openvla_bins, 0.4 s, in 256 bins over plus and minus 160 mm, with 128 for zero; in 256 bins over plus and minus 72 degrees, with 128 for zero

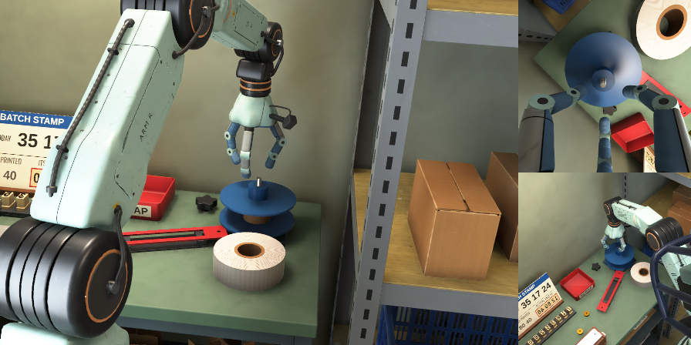R -16 -18 1286, -6 91 42, -95 8 -31, 60, tips 0 -38 147, 33 19 147, -33 19 146. Base. Camera 659, 5 -91 -41

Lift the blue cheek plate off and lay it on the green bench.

138 159 134 128 128 128 108 128 128 128 128 128 128 128 128 128 128 128 128
